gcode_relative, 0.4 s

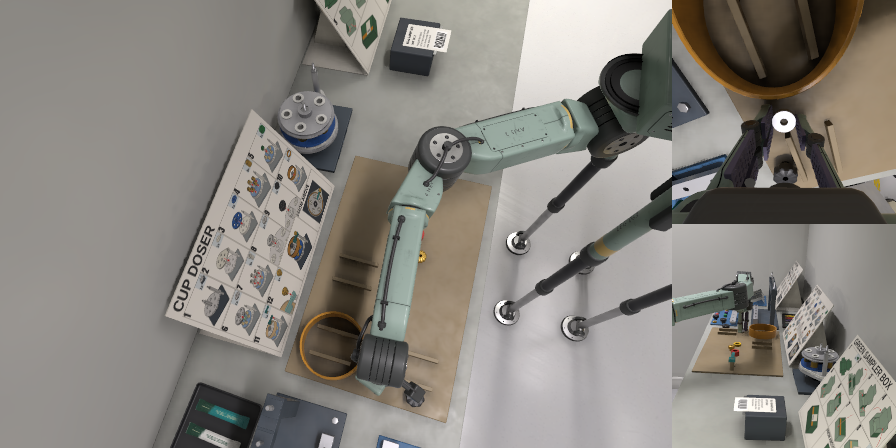R 531 561 29, 0 0 -100, -33 -94 0, 29. Base. Camera 533 627 961, 17 -35 -92, -95 -30 -7

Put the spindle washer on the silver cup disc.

G91 G1 X0.4 Y-0.3 Z15.5 A0.0 B0.0 C0.0 S19.3
